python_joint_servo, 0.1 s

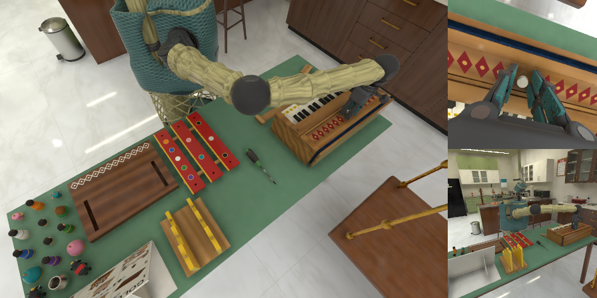R joints 116 41 65 81 110 86 76, 860 -294 149, -1 0 -100, -66 -75 0, 30. Torso joints 455. Base. Camera 481 -998 890, -12 47 -87, 97 23 -1
arm.servo_j([2.018, 0.722, 1.127, 1.421, 1.922, 1.496, 1.325])
arm.gripper.move(0.030)
torso.move(0.455)
base.move(0.000, 0.000, 0.000)

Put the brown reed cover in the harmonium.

arm.servo_j([2.031, 0.719, 1.130, 1.412, 1.931, 1.512, 1.320])
